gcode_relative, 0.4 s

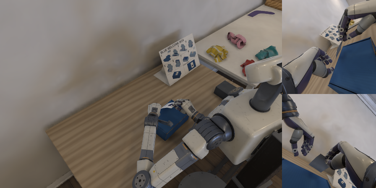R 445 99 181, 84 27 -47, 45 14 88, 0, tips 15 40 124, 22 51 125, 5 50 125, -12 44 121, -27 49 109. L 472 209 142, 37 -28 -89, -70 55 -47, 16, tips 15 -31 124, 21 -62 126, 4 -63 125, -12 -63 122, -27 -65 109. Base. Camera -219 686 1169, 62 -32 -72, -45 -89 1

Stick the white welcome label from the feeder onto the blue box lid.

T1 G91 G1 X-4.6 Y0.6 Z-26.7 A-3.2 B-1.0 C1.6 S0.0
T2 G91 G1 X3.6 Y-22.9 Z-8.3 A0.0 B0.0 C0.0 S16.6
